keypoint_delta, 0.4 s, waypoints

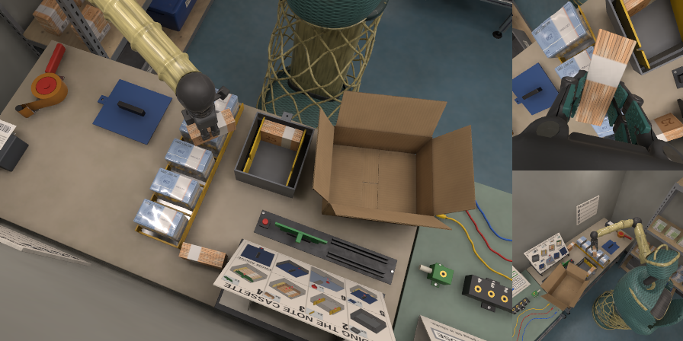R -156 961 480, -4 99 13, 40 14 -91, 44. Base. Camera 1207, -2 94 34, 100 2 0

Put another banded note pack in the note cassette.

R606516485532495514479500524 B500500500
